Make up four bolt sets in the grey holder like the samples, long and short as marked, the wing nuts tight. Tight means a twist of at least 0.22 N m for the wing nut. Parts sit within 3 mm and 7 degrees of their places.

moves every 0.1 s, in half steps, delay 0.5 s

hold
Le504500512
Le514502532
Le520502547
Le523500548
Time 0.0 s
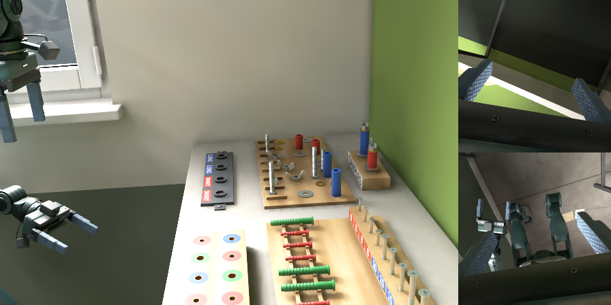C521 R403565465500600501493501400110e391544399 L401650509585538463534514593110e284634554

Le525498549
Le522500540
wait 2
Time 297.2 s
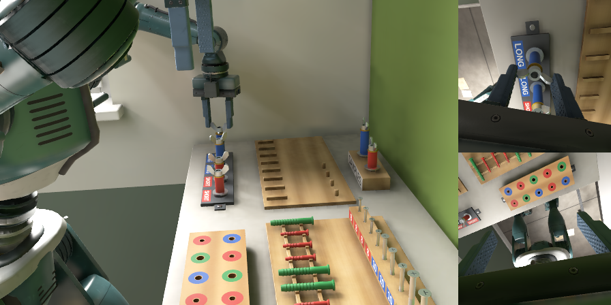C521 R488529412500600501482501402110e468508348 L487599553499600500586501449047e418520569

L500500500500568500500
hold
hold
hold
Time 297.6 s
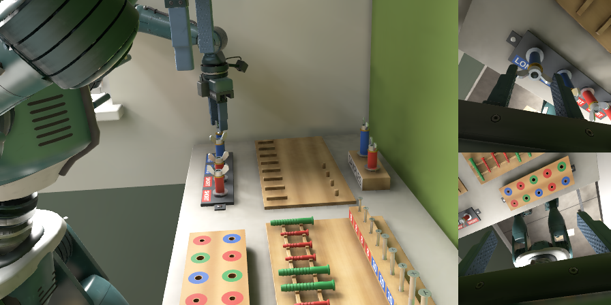C521 R488529412500600501482501402110e468508348 L487599553499600500519500402047e418521569

L500500500500502500518
hold
hold
hold
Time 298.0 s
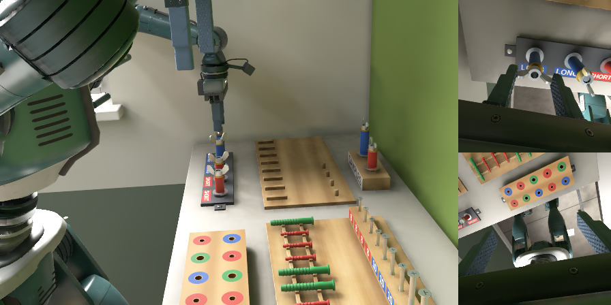C521 R488529412500600501482501402110e468508348 L487599553499600500490500401047e418521569

L500500500500474500500
L500502500500428500500
L500502500500396500500
L500502500500386500500e500498500
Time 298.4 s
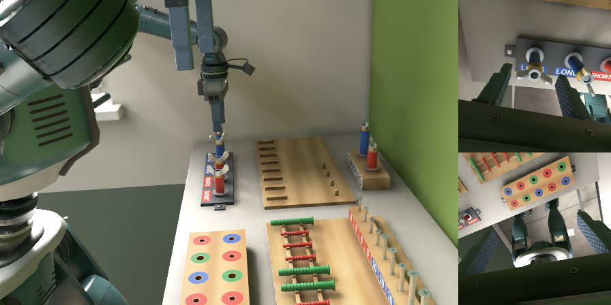C521 R488529412500600501482501402110e468508348 L487599553499600500489500401065e418521569

L500502500500382500500
L500502500500382500500
L500502500500382500500
L500500500500384500500e500500500
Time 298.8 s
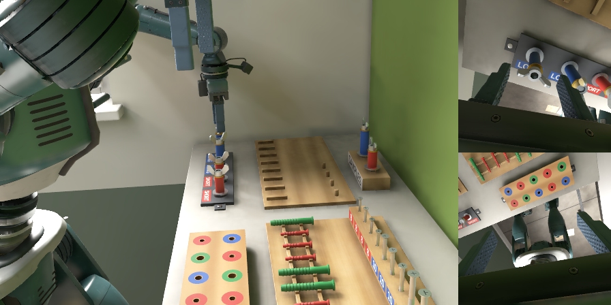C521 R488529412500600501482501402110e468508348 L487599553499600500532500405065e418521569

L500500500500384500500
L500502500500384500500
L500502500500382502500
L500502498500384502500
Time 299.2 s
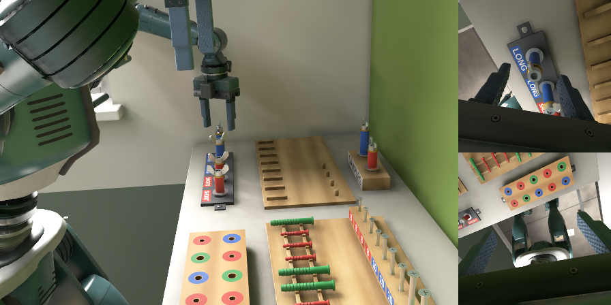C521 R488529412500600501482501402110e468508348 L487599553500600500593500462065e418520569

L500502500500384500500
L500502500502384500500e500500500
L500500500500384500500
L500502500500384500500
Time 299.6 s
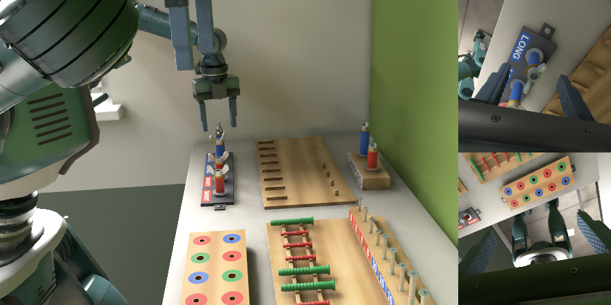C521 R488529412500600501482501402110e468508348 L487600553500600500589500545065e418519569

L500502500500384502500
L500502500500384500500
L500502500500408500500
L500500500500452500500
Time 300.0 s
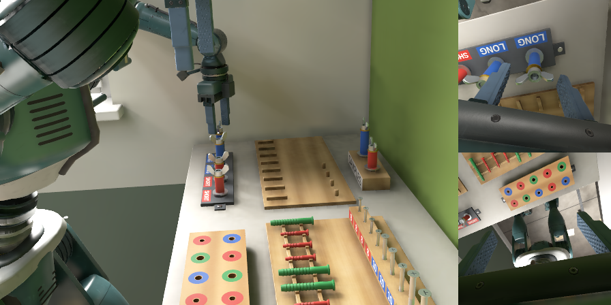C521 R488529412500600501482501402110e468508348 L487600553500600500524500597065e419518569

hold
hold
hold
L500500500500502500460
